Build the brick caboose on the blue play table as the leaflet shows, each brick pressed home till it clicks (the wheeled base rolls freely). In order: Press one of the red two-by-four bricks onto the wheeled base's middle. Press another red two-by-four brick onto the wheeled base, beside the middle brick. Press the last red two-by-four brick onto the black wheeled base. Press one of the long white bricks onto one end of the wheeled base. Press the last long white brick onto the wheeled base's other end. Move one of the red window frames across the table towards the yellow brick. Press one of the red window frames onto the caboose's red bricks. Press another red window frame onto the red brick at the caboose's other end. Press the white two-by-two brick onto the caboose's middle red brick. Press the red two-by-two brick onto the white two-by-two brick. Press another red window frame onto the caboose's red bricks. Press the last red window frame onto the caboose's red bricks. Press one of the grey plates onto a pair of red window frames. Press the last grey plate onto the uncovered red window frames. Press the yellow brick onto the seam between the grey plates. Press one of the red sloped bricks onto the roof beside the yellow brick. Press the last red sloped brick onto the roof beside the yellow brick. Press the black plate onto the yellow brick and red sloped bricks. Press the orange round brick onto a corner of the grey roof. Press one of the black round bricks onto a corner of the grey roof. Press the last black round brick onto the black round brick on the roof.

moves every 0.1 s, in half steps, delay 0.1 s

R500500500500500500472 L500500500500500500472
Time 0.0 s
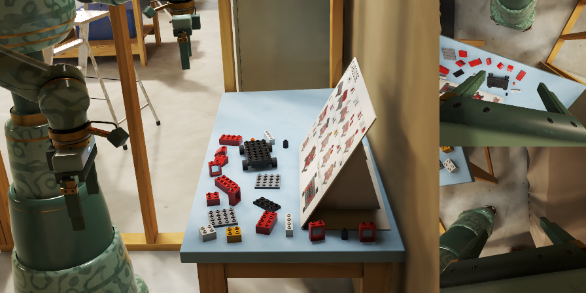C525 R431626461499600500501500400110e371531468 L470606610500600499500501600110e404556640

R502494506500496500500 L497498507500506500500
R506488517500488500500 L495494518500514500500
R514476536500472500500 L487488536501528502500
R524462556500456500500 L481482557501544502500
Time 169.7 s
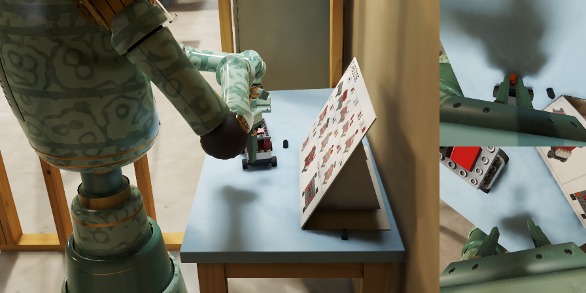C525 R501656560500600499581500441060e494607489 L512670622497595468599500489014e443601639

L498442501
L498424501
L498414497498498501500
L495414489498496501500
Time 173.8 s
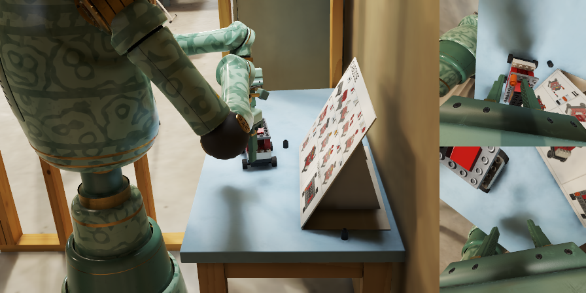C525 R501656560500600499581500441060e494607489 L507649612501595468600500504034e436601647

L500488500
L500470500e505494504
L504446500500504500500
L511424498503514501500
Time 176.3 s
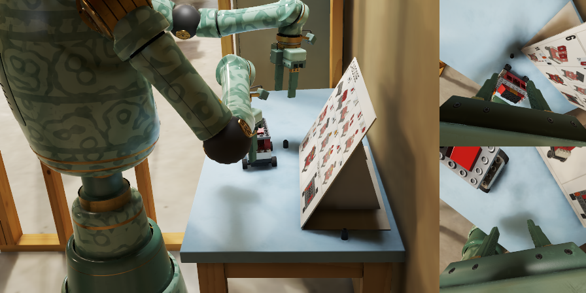C525 R501655560500600500581500441060e496611489 L535634613489599495541500409059e470584630

Re524526504 Le508532516
Re529526505 Le509532518
R497498499500500500500e534524505 Le510530520
Re536522505 Le511528521
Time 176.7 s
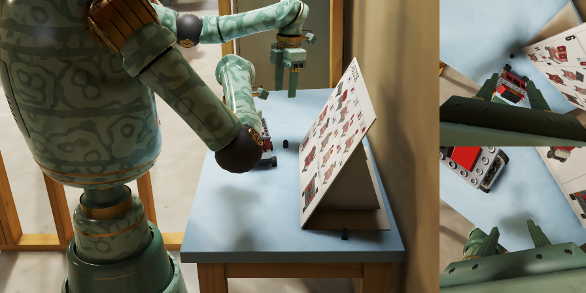C525 R501655560500600500581500441060e502617490 L535634613489599496541500409059e472591634

R500500500e538518507 Le513522520
Re536514508 Le512520519
Re531510509 Le511514517
Re526508507 L499500498e509510514
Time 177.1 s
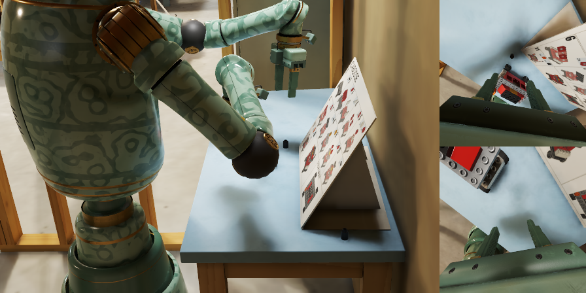C525 R501655560500600500581500441060e509620491 L535634613489599496541500409059e474596638

L499502498e506508510
R499502498
hold
hold
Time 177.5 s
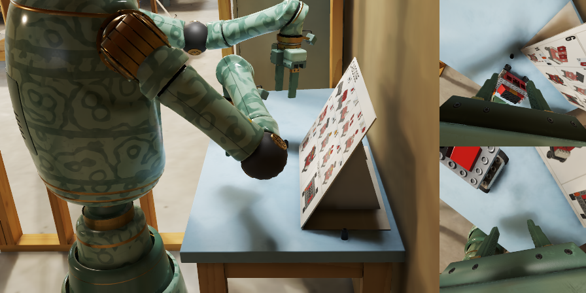C525 R501656560500600500581500441060e512621491 L535634613489599496541500409059e475597639

hold
R498500501
hold
L498506501
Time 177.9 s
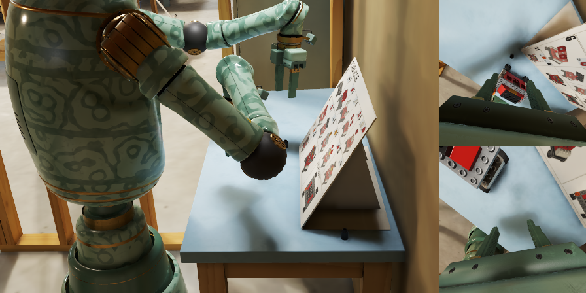C525 R501656560500600500581500441060e512621492 L535634613489599496541500409059e475597639

L498518501e498504504
L498538501500500500474e494512502
L499560503
L498576504
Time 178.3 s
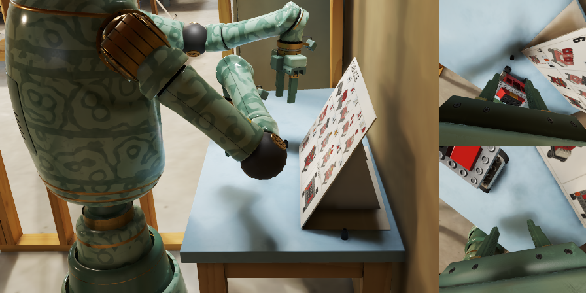C525 R501656560500600500581500441060e512621492 L535642613489599495541500409033e474600638

L498580504
L498580504
L498580504
L498570504
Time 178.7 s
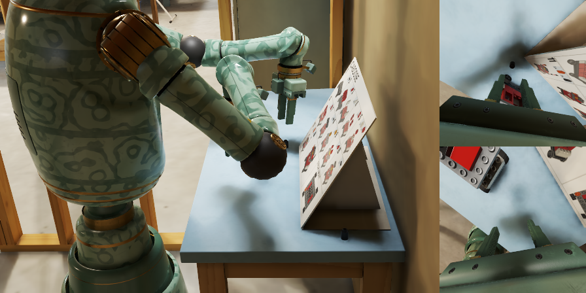C525 R501656560500600500581500441060e512621492 L535660614488599495541500409033e471608634

L499548503
L498528501
hold
hold
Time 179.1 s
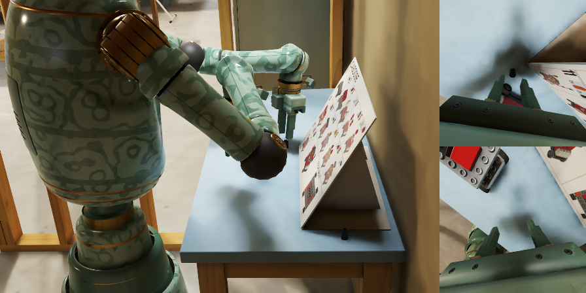C525 R501656560500600500581500441060e512621492 L535667614489599495541500409033e470610633

hold
hold
L498506501
L498516501
L498522501
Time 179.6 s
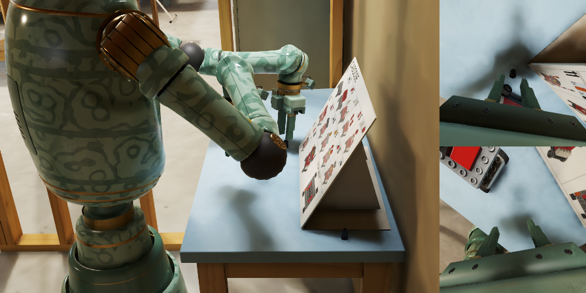C525 R501656560500600500581500441060e512621492 L534669615489599495541500409033e470610632

L498524501
L498520501
L500514500
L500506500
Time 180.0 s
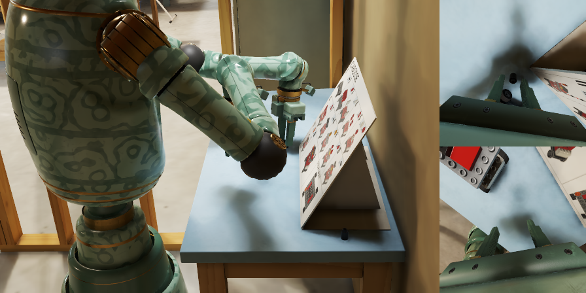C525 R501656560500600500581500441060e512621492 L534673615489599495541500409033e470611631

L500502500
hold
hold
L497498499500500500466
hold
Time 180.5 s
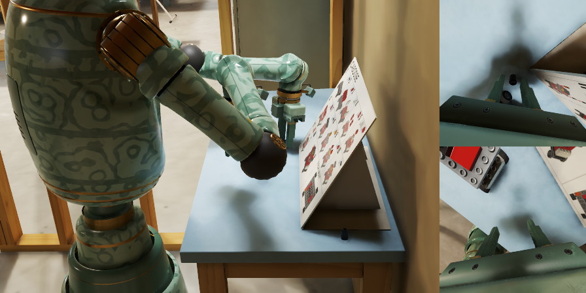C525 R501656560500600500581500441060e512621492 L534673615489599495541500409029e470611631

L500498500
hold
hold
hold
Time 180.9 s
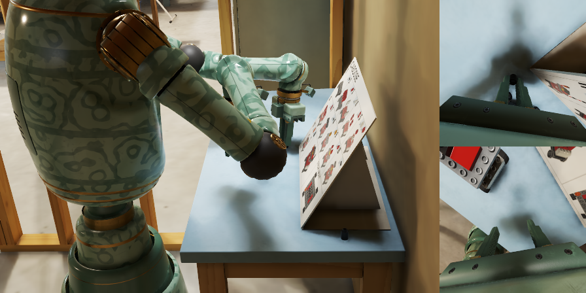C525 R501656560500600500581500441060e512621492 L534673615489599495541500409014e470611631

hold
R506498484499498498500e511490484 L499486498
R518498465499496498500e515480460 L499468498500498500500
R533496439502492499500 L496446490500488500500
R542494417503490498474 L491430478500478500500
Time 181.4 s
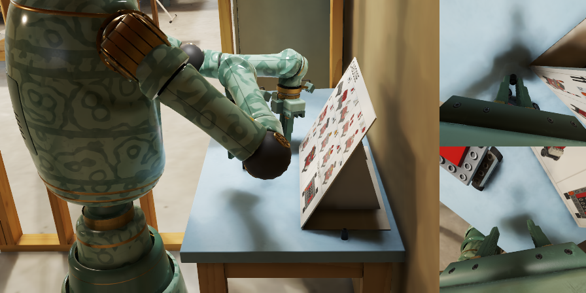C525 R505655553501600500583499444060e513618483 L534667614490599495544500410014e469610633

R548496403505488497500 L483422461500462500500
R553496400507486496500e458484385 L479420452498448501500
R555496399508488495500e449476386 L477420446498442501500
R552496399510488494500e447460387 L477424446499442503500
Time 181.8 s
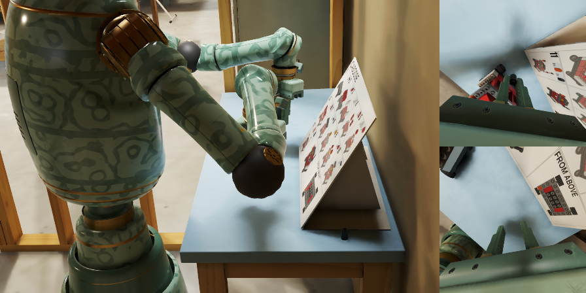C525 R516654532503600506587500451034e505614458 L530650605493599492572499430014e469609637

R546496397510488494500e444442389 L476436444499442503500
R543496397510488494500 L476452444499440503500
R547494402512486493500 L476472444498440501500
R556494410512484493500 L476490444498440501500
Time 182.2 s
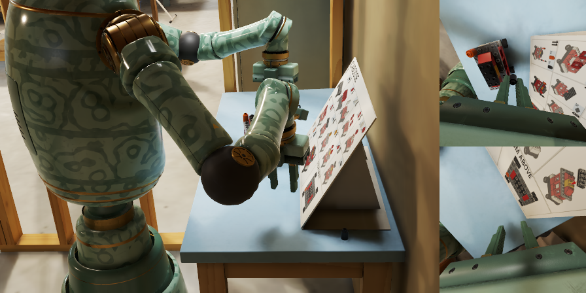C525 R528653507507599516592500461034e493597436 L525640592497599489596500473014e471604640

R571496429515482493500 L480498449498446501500
R583504445515480493500 L482502457498454501500
R589516465515478493500e497522507 L489514471498468501500
R584530483513478494500 L493526485500482500500
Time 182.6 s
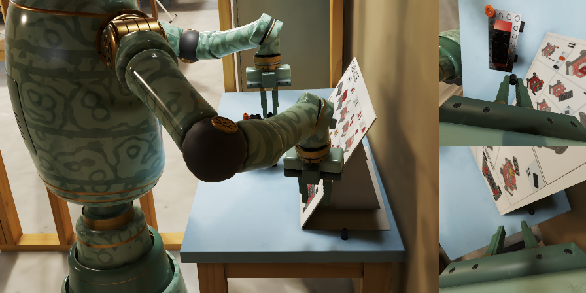C525 R543655497508596526596500473034e491589431 L522641584500599489600500501014e471604639

R562548496510478496500 L497528495
R536556505506478498500 L497522499
R519546507502484499500 L493516504
R509532506500490500500 L492512510
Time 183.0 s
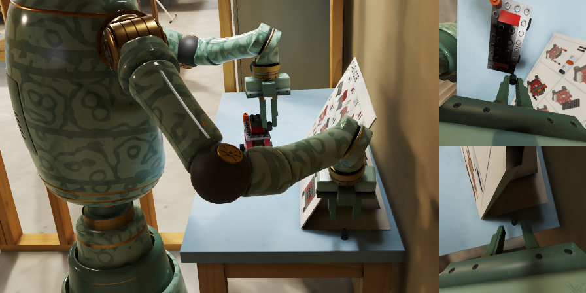C525 R553665497504595532599500488034e493601438 L521646584500599489600500504014e469607639

R503516505 L493508507
L497502502
hold
hold
hold
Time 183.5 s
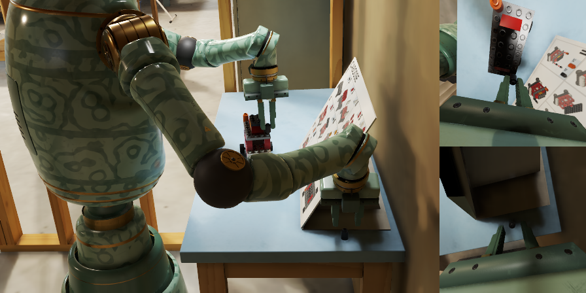C525 R554667497504595532599500489034e493603439 L520647585500599489600500504014e468608639

hold
L497502499
L496506498
L496508498
L499506498
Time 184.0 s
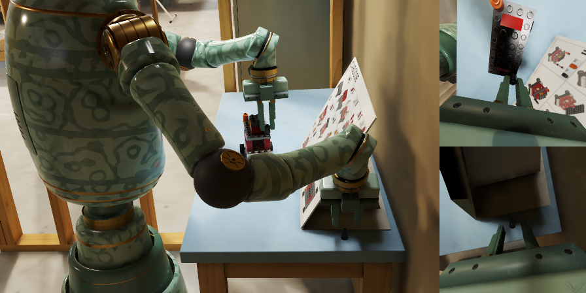C525 R554667497504595532599500489034e493603439 L520648584500599489600500504014e468608639

L500504500
hold
L497504499
L496504500e495508496
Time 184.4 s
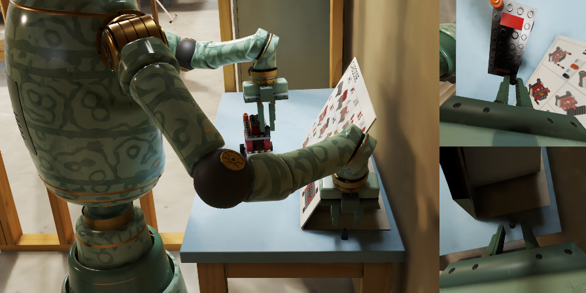C525 R554667497504595532599500489034e493603439 L520649584501599489600500504014e468609639

Le497508495
L499504498
hold
hold
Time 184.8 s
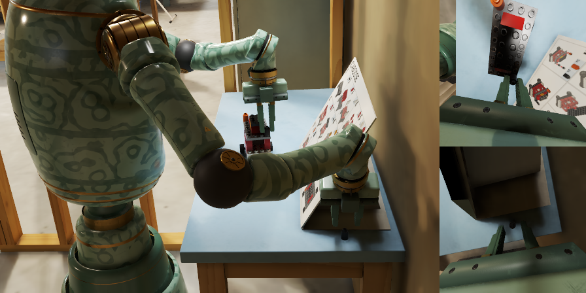C525 R554667497504595532599500489034e493603439 L520649584501599489600500504014e467610638

hold
L499506503
L501510502
L500510500
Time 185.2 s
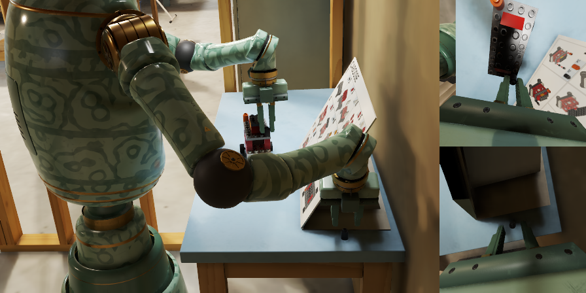C525 R553667497504595532599500489034e493603439 L520650584500599488600500504014e467610638

hold
L499504503
L499502503
hold
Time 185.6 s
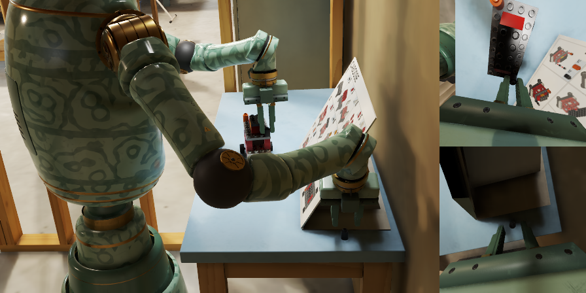C525 R554667497504595532599500489034e493603439 L520650584500599488600500504014e467610638

L500500500
hold
hold
hold
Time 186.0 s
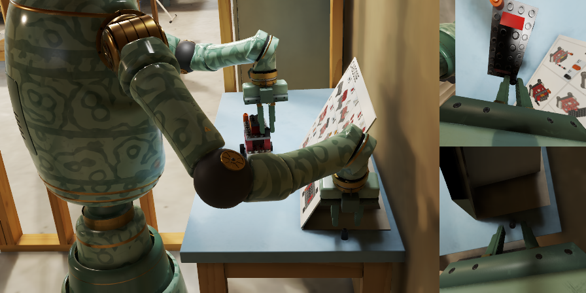C525 R554667497504595532599500489034e493603439 L520650584500599488600500504014e467610638

hold
R498500501
R498508501
R497516502
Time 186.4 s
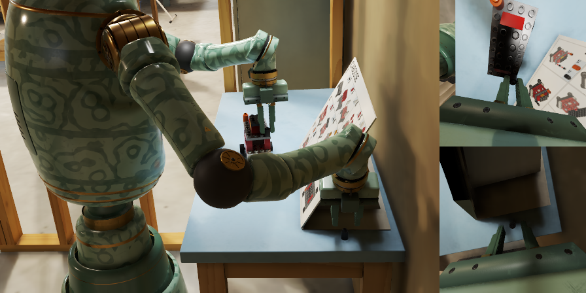C525 R553667497504595532599500489034e493604439 L520650584500599489600500504014e467610638

R497522502
R498524501
R499520498
R500514500
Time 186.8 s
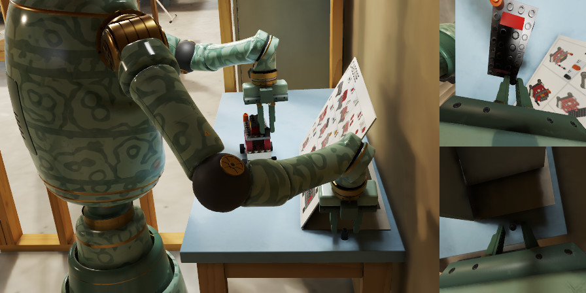C525 R553672498503595532599500489034e492606441 L520650584500599489600500504014e467610638

R500508500
hold
hold
R500500500499500498466 L500500500500500500520
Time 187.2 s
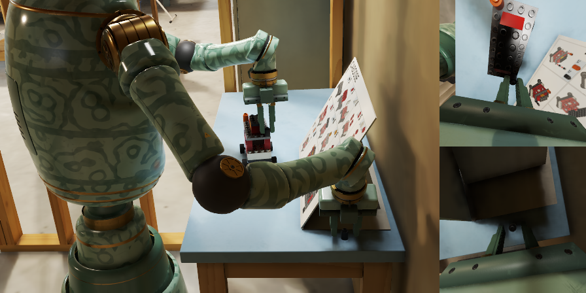C525 R553673498503595532599500490034e492607441 L520650584500599489600500504014e467610638

hold
hold
hold
hold
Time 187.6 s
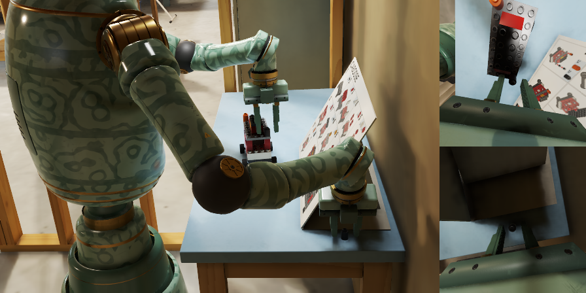C525 R553674498504595532599499490024e492607441 L520650584500599489600500504034e467610638

hold
hold
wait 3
R497482499 L498482501
R493462497 L497464499
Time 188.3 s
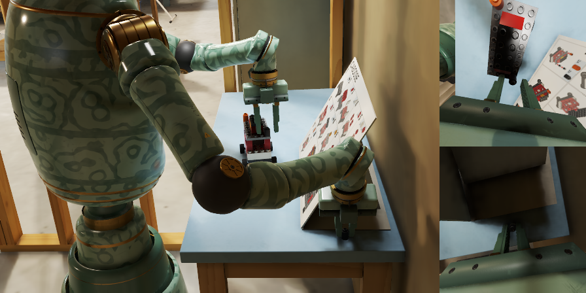C525 R553672498504595531599499489015e492606440 L520648584500599489600500504034e468609639

R483438492500496500500 L491456494
R472420489501494502500 L480462484503500501525
R457412492501492502500e491422456 L456476464506500501500
R446414504501492502500 L432494446507500500500
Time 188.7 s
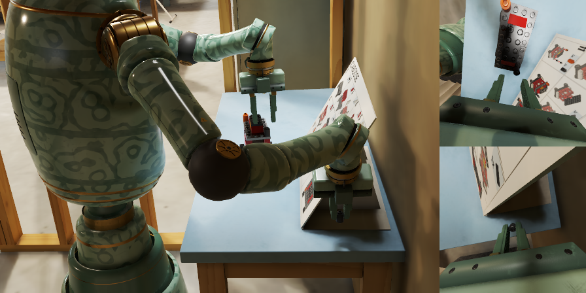C525 R548657496504595532600499493015e491593432 L515641580500600491600500504060e471604640

R439432527501492502500 L417514436507500500500e507508481
R439448553501492502500 L411530431508500502500e504518469
R446468579501494502500 L411550431508500502500e499530458
R456480599501496502500 L417560432508500502500e493536452
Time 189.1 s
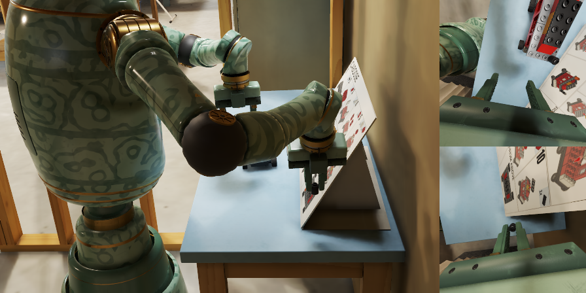C525 R535645506501595532600499498015e492586430 L497647567501600497600499504059e471607634

R469488612 L434554447506500501500
R479492617500498500500 L455534467503500501500
R482494618502498499500 L479516485
R481492616502498499500e551564600
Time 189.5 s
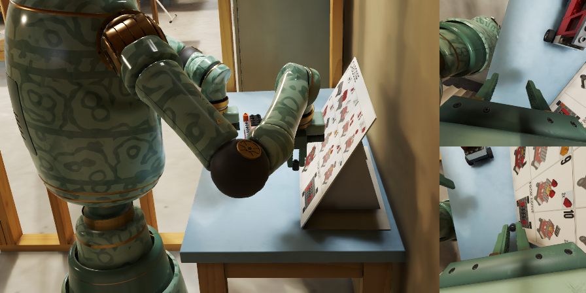C525 R530644530501595532600500499015e503604447 L487656559500600500600500504059e470612628

R478490615500498500500e549552607
R476490615500496500500e545540609
R476490615e538528609
R477490614e535520611
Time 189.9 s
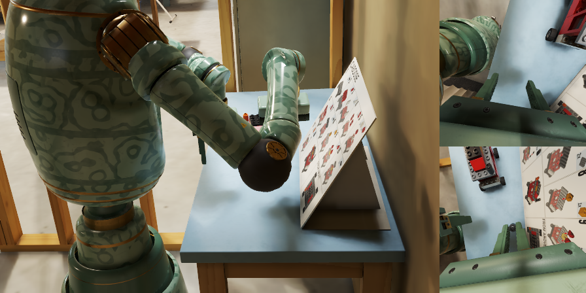C525 R526642555500595532600500501015e513613471 L487656558500600500600500504059e470612628

R478486611502498499500e529510609
R478484607e522504607
R481488593e511502592
R485498573e501502573
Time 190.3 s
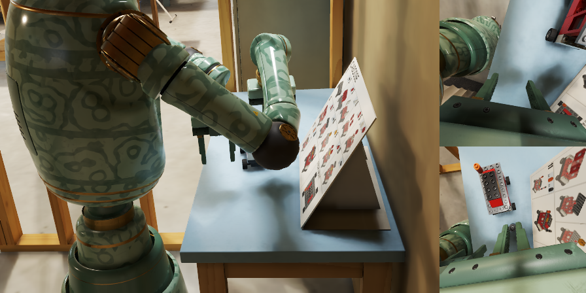C525 R521640578500595532600499502015e518614494 L487656559500600500600500504059e470612628

R490508544501498502500e493508542
R496514519
R498512504
hold
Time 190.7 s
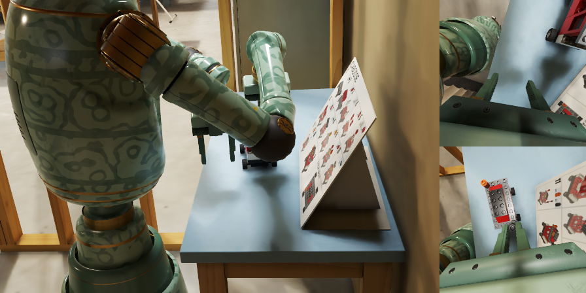C525 R520642584499595532600500503015e517616500 L487656558500600500600500504059e470612628

hold
hold
R499506503
R500510504
R500510504499500498500
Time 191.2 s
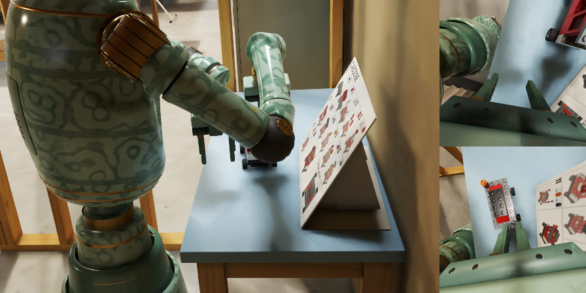C525 R520643585499595532600500503015e516617500 L487656559500600500600500504059e470612628

R499506503
R498504501
R498504501
R497502499
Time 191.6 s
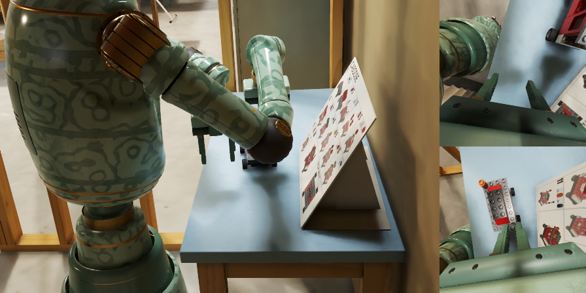C525 R520644585500595532600499503015e515617500 L487656559500600500600500504059e470612628

hold
R497502499
hold
R498502501
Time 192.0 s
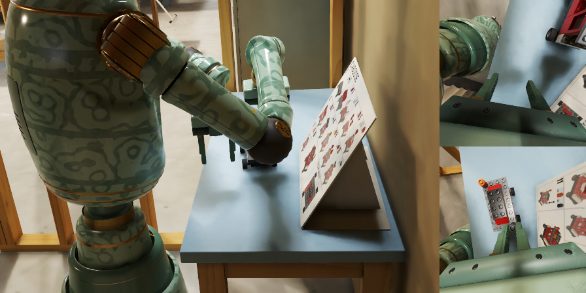C525 R520644585500595532600499503015e515617500 L487656559500600500600500504059e470612628

hold
hold
hold
R499506498
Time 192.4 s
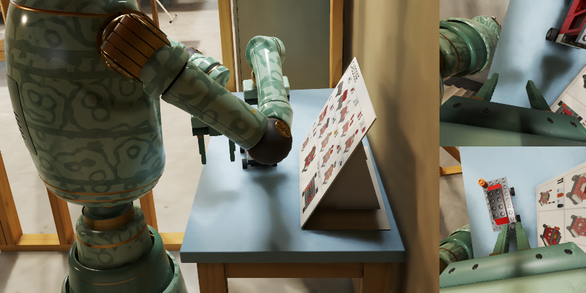C525 R520644585500595532600499503015e515617500 L487656559500600500600500504059e470612628

R499510498
R500508500
R500506500500500500500
R500504500
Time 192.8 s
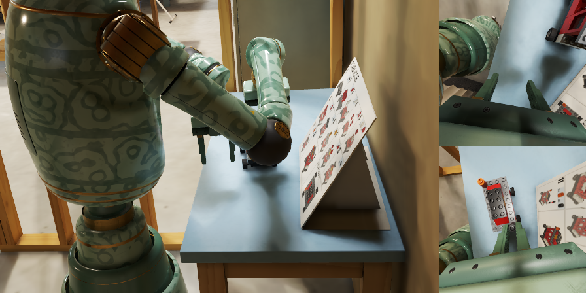C525 R520645585500595532600499503015e515618500 L487656558500600500600500504059e470612628

R500502500
R500500500
hold
hold
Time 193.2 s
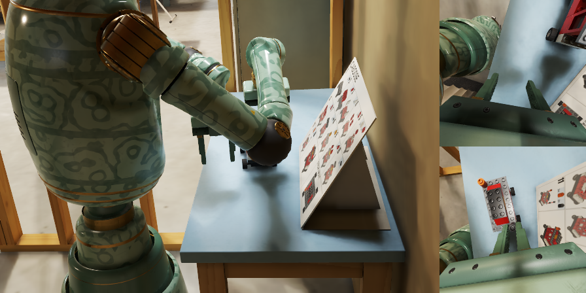C525 R520645585500595532600499503015e515618500 L487656559500600500600500504059e470612628

hold
R500500500500500500520
hold
hold
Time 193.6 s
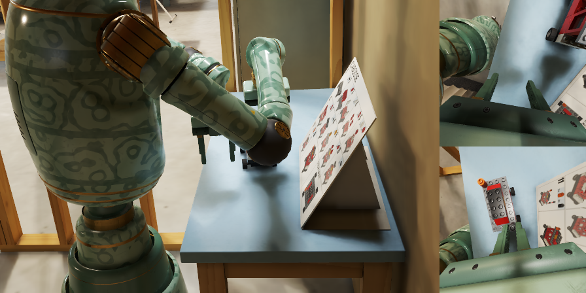C525 R520645585500595532600499503035e515618500 L487656559500600500600500504059e470612628

hold
R497496499
R499480498
R500458500500500500540
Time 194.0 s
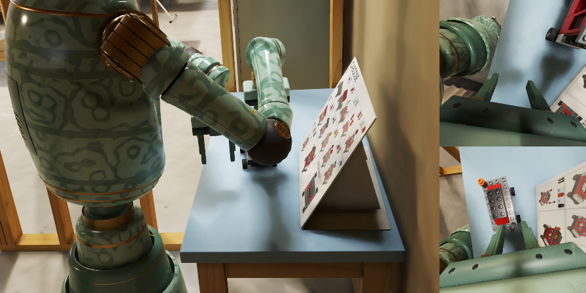C525 R520642585500595532600499503035e516617500 L487656559500600500600500504059e470612628

R498434501
R497414499
R499406498e540438515
R500410500
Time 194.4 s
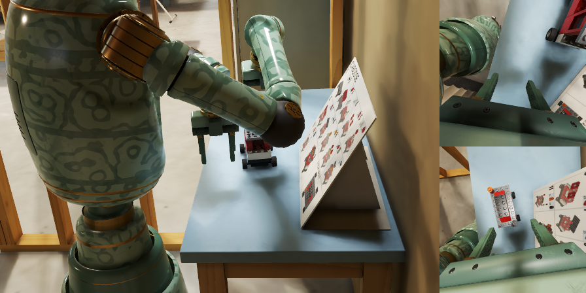C525 R520627585500595532600499503075e524606502 L487656559500600500600500504059e470612628

R498430501
R498456501
R499480498
hold
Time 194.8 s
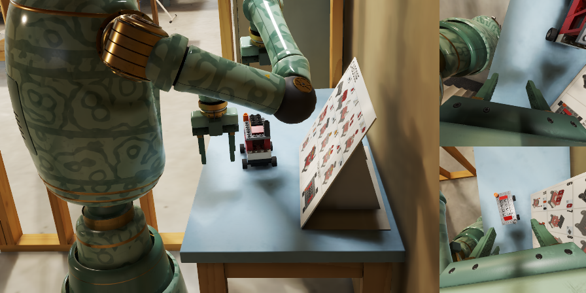C525 R520616585500595532600499503075e528597504 L487656559500600500600500504059e470612628

hold
hold
hold
R498498501
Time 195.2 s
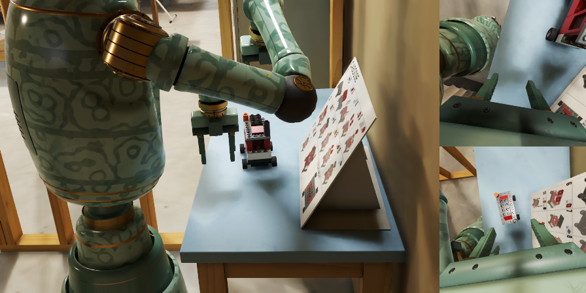C525 R520616585500595532600499503075e528597504 L487656559500600500600500504059e470612628

hold
hold
R500500500
hold
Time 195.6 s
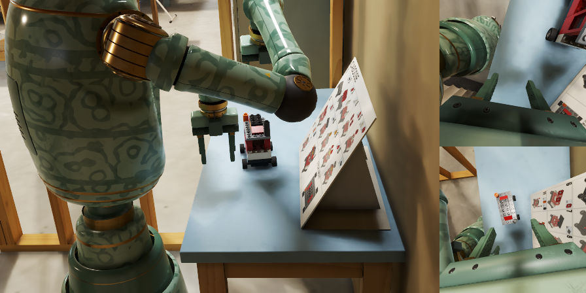C525 R520616585500595532600499503075e528597504 L487656559500600500600500504059e470612628

done
